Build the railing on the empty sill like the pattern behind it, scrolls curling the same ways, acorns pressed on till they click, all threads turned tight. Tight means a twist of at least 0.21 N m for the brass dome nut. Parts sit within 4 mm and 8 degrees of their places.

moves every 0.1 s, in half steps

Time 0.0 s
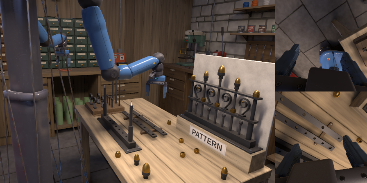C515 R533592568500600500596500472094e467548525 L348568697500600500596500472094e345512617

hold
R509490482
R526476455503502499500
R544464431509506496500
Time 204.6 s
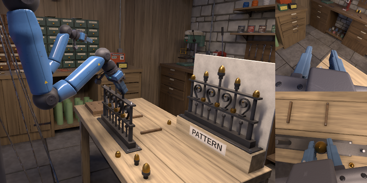C515 R485574526541583538568500426025e412564453 L413514651545529585588500453040e364561560

R498512499
R499510502
R499510502
R498510499
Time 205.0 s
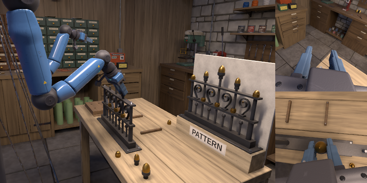C515 R485576526541583538568500426025e411564452 L413514651545529585588500453040e364561560

R498510499
R498516499
R500520500
R500526500
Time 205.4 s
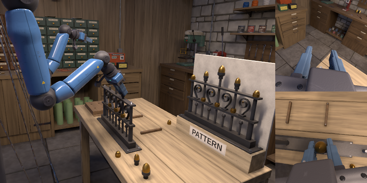C515 R485577526543582539567500426025e410564452 L413514651545529585588500453040e364561560

R500530500
R500536500
R500540500
R504502502499500502500
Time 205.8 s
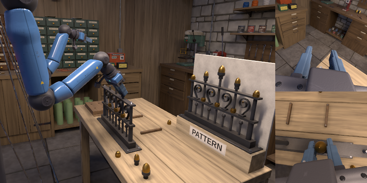C515 R485577526544580540567500426026e410564451 L412514650545529585588500453040e364561560

R502500501495500504500
hold
hold
R497500496500500500500
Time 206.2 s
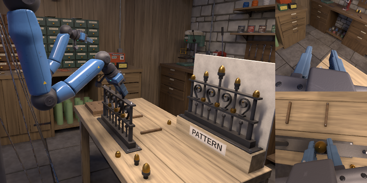C515 R486577527543582539567500426025e411564452 L413514651545529585588500453040e364561560

hold
hold
hold
R498500499498500504528
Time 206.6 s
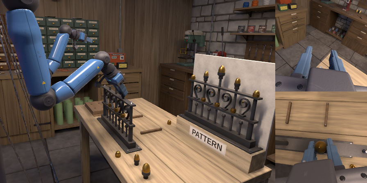C515 R485577526543581539567500426025e410564451 L413514651545529585588500453040e364561560

hold
hold
hold
hold
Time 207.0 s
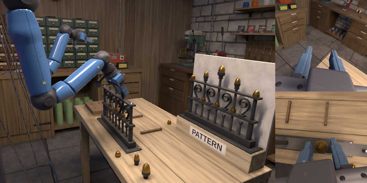C515 R485577526542582539567500426048e411564452 L413514651545529585588500453040e364561560

hold
hold
hold
R500494500
R500474500
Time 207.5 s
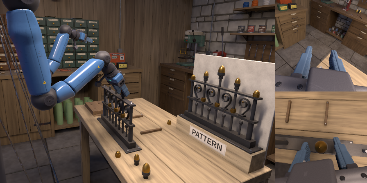C515 R485577526541582538567501426053e411564452 L413514651545529585588500453040e364561560

R500450500
R499436493
R500436484
R501452469
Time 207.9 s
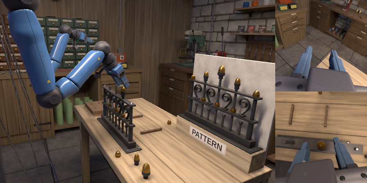C515 R485564525542582539567501426053e415563456 L413514651545529585588500453040e364561560

R501472448
R502500424
R505524407
R510544401500508500500
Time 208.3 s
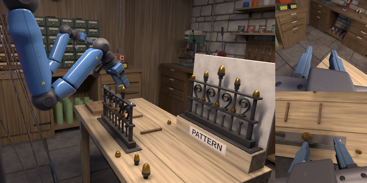C515 R486563509541582539567501426053e411564449 L413514651545529584588500453040e364561560

R515560404497516501500
R524572413495524504500
R528580422494530508500
R532586428494534508500
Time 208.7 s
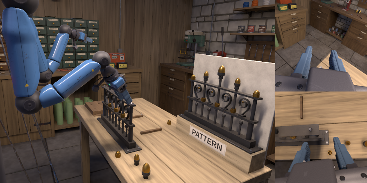C515 R491578490544585530554501416053e400565442 L413514651545529585588500453040e364561560

R532590431494536508500
R531594435494534511500
R527596437495532509500
R523596440496528507500
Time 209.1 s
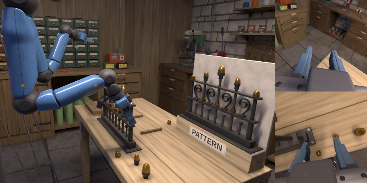C515 R497596477544588517534501406053e398565442 L413514651545529584588500453040e364561560

R520598445496522507500
R516594454
R510588465499504502500
R506570480
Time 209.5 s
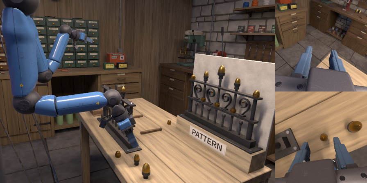C515 R501620465541590509522500402053e399565442 L413514651545529584588500453040e364561560

R503548495
R498524499
R498506499
hold
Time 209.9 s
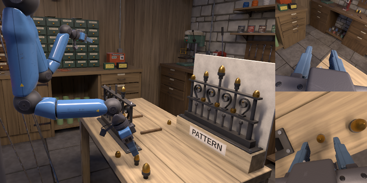C515 R502627464542590509522500402053e399565442 L413514651545529585588500453040e364561560

hold
R507520504
R515542506
R516550504
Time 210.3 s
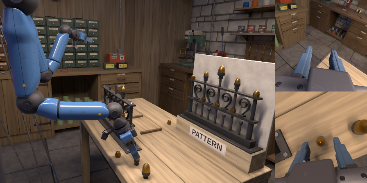C515 R504633465542590509522500402053e402565443 L413514651545529585588500453040e364561560

R514546503
R508540502 L500500500
R504528502
R500514500
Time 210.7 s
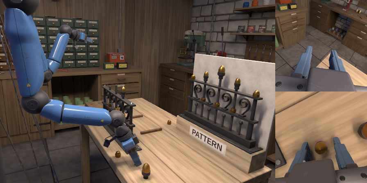C515 R505640465542590509522500402053e406565444 L413514651545529585588500453040e364561560

R500504500
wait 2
R500498500500500500460
R500498500500500500460
R500500500500500500460
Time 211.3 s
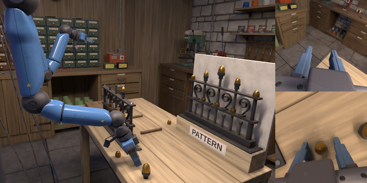C515 R506640466542590509522500402053e406565444 L413514651545529585588500453040e364561560

hold
R500500500500500500462
hold
R500494500
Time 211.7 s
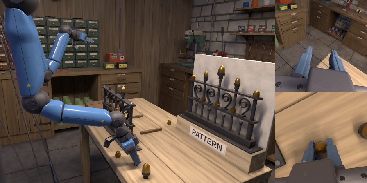C515 R505641466542590509522500402026e406565444 L413514651545529585588500453040e364561560

R495470504
R492442511
R478424532499500497500
R465414552
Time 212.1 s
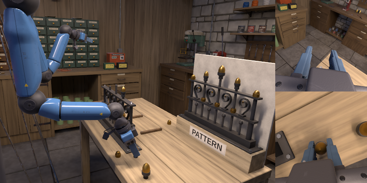C515 R503630469542590509521500402026e402565443 L413514651545529585588500453040e364561560

R454414564500496496500
R451418569501492494500
R450422573503486495500
R449422575502480496500
